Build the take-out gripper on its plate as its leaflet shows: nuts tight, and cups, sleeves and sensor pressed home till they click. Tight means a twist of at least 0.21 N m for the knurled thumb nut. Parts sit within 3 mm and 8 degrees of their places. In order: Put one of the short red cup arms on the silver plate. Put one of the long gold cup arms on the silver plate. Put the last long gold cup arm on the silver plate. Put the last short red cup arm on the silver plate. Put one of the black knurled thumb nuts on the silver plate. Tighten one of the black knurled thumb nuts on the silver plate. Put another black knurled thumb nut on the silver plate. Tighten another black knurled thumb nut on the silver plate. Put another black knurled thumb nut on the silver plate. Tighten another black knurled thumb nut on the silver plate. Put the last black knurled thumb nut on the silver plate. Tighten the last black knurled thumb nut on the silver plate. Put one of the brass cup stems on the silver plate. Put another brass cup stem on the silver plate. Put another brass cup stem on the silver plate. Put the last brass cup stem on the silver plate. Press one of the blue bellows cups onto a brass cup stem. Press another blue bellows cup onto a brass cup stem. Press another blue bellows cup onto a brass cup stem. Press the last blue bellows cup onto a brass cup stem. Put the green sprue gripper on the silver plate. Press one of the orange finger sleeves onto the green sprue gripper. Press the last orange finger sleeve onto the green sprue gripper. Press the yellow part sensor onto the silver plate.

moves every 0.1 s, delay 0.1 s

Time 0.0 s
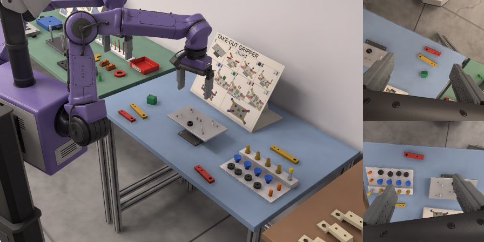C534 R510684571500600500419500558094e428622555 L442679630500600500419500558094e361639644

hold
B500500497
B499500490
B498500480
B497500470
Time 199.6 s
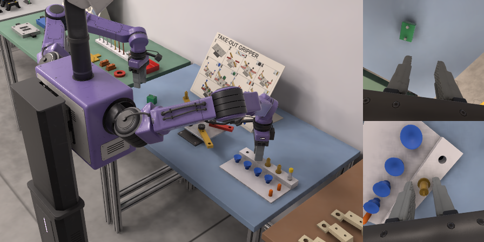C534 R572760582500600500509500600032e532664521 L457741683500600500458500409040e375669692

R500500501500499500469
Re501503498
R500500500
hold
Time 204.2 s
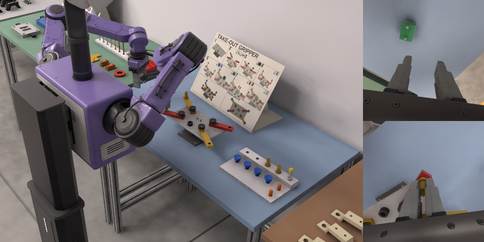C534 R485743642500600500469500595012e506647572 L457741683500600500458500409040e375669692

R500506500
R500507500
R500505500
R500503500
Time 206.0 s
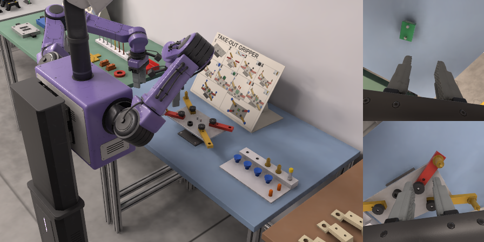C534 R499735632500600501466499594032e515644555 L457741683501600500458500409040e375669692

R562507457499496500500e527510453
R562507457499496500500e523513453
R562507457499496499500e520514453
R562507457499497499500e517517455
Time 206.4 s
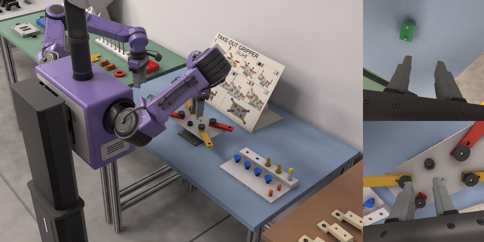C534 R522737616499600501462499593032e524648537 L457741683501600500458500409040e375669692

R562507457499497499500e515518457
R562508457499497500500e512520459
R562508457499496500500e509520462
R563508457500496499500e507521466
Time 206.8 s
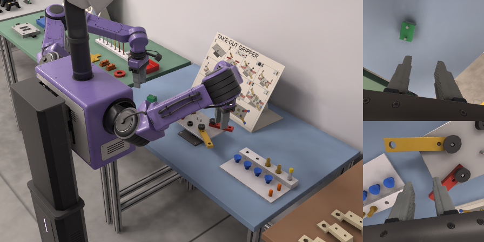C534 R544740599499600500458499591032e528656521 L457741683501600500458500409040e375669692

R563507456500497499500e505521470
R563507456499497499500e504520476
R560511458499497500500e504520482
R555518461499497499500e506520490
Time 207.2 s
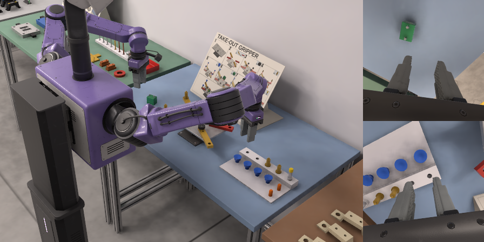C534 R567742583500600501454499589032e530663511 L457741683501600500458500409040e375669692

R542522470499497499500e505517495
R525520483
R510513493
R502506499
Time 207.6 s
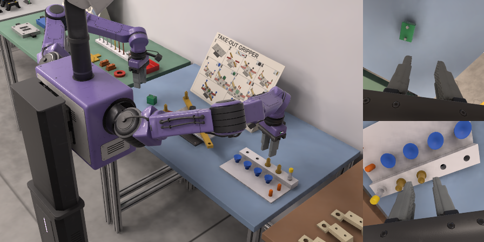C534 R580749573499600500451500587032e531668510 L457741683500600500458500409040e375669692

hold
hold
hold
R501510500
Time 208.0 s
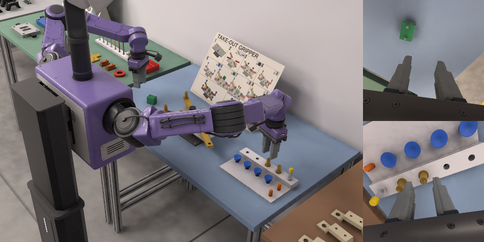C534 R580750573500600500451500587032e531668510 L457741683500600500458500409040e375669692

R500520500
R500525500
R500523500
R500514500
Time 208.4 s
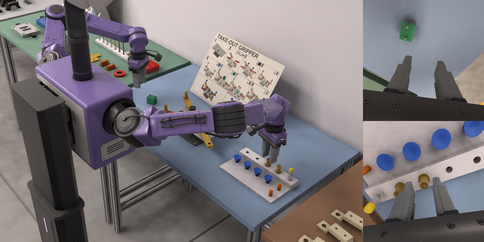C534 R581757573500600500451500587032e533671512 L457741683500600500458500409040e375669692

R500506500
hold
hold
R500500500500500500468
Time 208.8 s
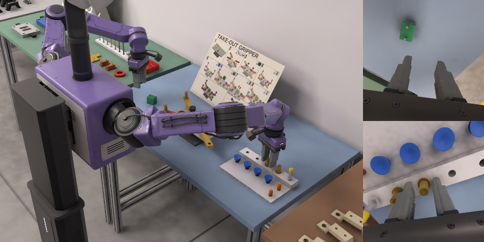C534 R581760573500600500451500587032e533671513 L457741683500600500458500409040e375669692

hold
hold
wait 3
R500493500
R500480500e498496495
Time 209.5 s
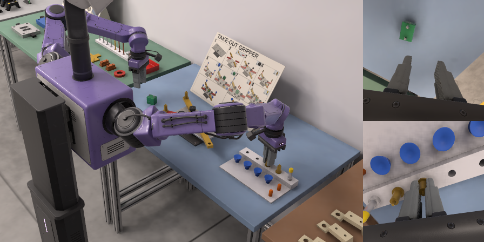C534 R581760573500600500451500587012e533671513 L457741683500600500458500409040e375669692

R494468507e496491494
R485462517500498500500
R473464532500495500500
R462469545500493500500
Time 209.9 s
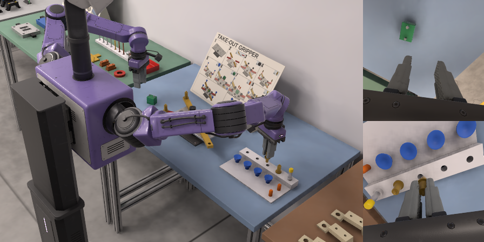C534 R578748577500600500450500587012e531666512 L457741683500600500458500409040e375669692

R456474553500493500500e497479529
R453477556500492501500e496481534
R454480555500492501500e495484537
R455484553500492501500e494485539
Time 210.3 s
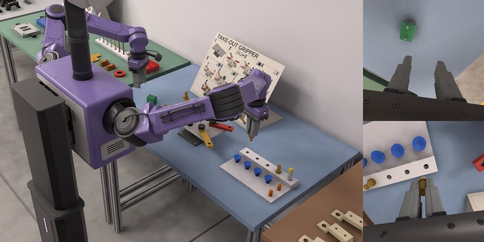C534 R562738597500600500442500581012e530658525 L457741683500600500458500409040e375669692

R462492544500494500500e495491534
R473503531501496500500e497497526
R485510517501497500500
R495510507
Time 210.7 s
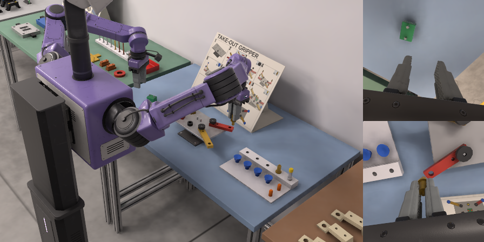C534 R549737612501600499436501577012e529656535 L456741684500600500458500409040e375669692

R499506501
hold
hold
hold
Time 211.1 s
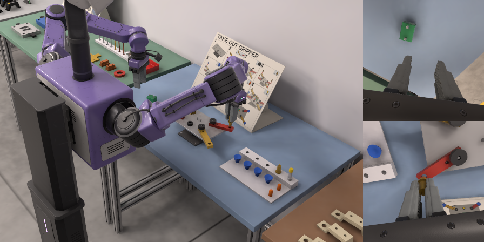C534 R549739613500600500435500576012e529657536 L457741683500600500458500409040e375669692

R500501501
R500502501
R500504501
R500505500
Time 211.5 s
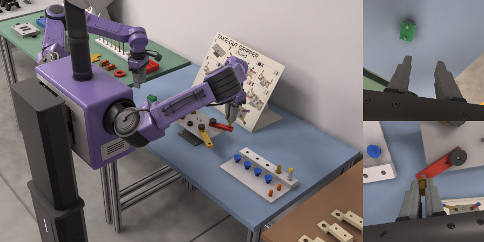C534 R549739613500600500435500576012e529657536 L457741683500600500458500409040e375669692

R500506500
R500506500
R500506500
R500507500
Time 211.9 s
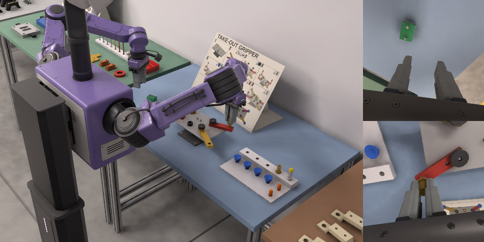C534 R549742614500600500435500576012e529658537 L457741683500600500458500409040e375669692

R500507500
R500507500
R500506500
R500506500
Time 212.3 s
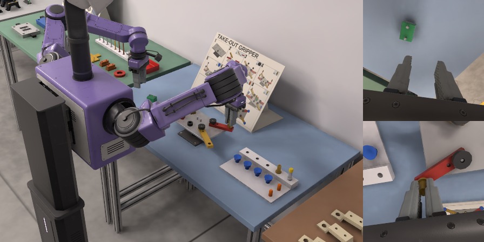C534 R549744614500600500435500576012e530659538 L457741683500600500458500409040e375669692

R500504500
hold
R500501499
hold
hold
